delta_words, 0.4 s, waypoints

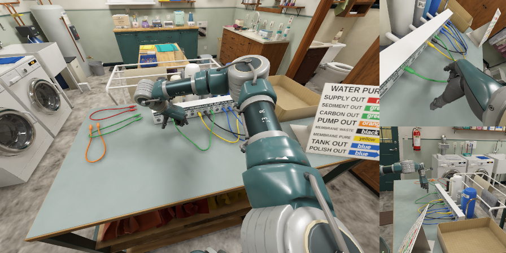R -65 440 483, -6 100 7, 96 4 29, 69, tips 15 -12 123, 15 101 125, 6 44 75, -10 41 66, -21 39 59. Base. Head -36 43. Camera 1380, 0 68 73, 100 0 0

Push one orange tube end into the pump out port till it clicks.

R left 68 down 5 near 32 tipnear 1 ccw 16 tipright 1 close 24t500518497i499485496m500500500r500500499l501500499 B500500500
